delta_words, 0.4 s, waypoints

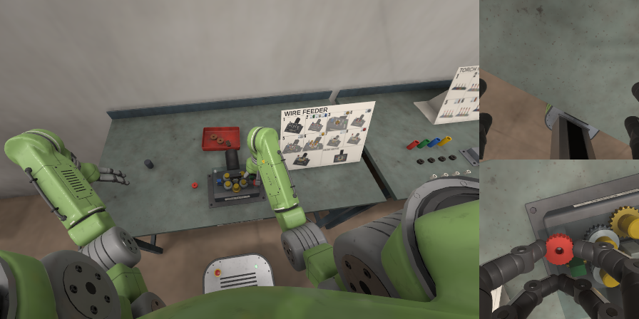R 71 703 347, 0 100 -1, -100 0 9, 19, tips 19 -17 146, 18 18 145, -18 3 146, -18 -6 145. L -473 611 255, 0 100 0, 80 0 61, 126, tips 18 74 147, 18 -74 147, -18 -74 147, -18 74 147. Base. Head -8 58. Camera 828, 0 85 53, 100 0 0

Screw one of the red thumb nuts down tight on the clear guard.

R right 3 up 2 away 1 cw 16 close 15t499534479i502453467m500454459r500544463 L right 0 B500500500 E499499
